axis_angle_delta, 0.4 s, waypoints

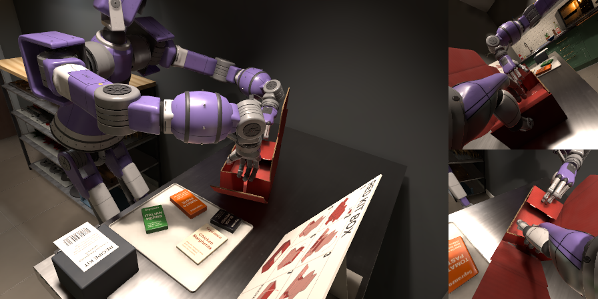R 578 -96 72, 0 -31 -95, -11 94 -31, 0, tips 64 95 80, 23 81 105, 4 84 111, -13 79 106. L 539 144 74, 7 -39 -92, -16 90 -40, 45, tips 15 -18 124, 23 -78 125, 6 -78 125, -10 -40 65. Base. Camera 818 -703 558, -37 78 -50, 89 46 5

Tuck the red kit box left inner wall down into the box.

right position: -0.1 -0.5 -1.2; rotation: -0.94 0.33 -0.01 2.3; thumb: 0.0 0.1 -0.1; index: 0.1 0.2 0.2; ring: -0.2 0.2 0.2
left position: 0.1 0.2 -1.2; rotation: 0.99 0.14 0.00 14.2; gripper: 4.4; thumb: -0.1 0.0 0.1; index: 0.0 0.6 0.0; middle: 0.0 0.1 0.1; ring: 0.0 0.0 0.1
base: 0.0 0.0 0.0
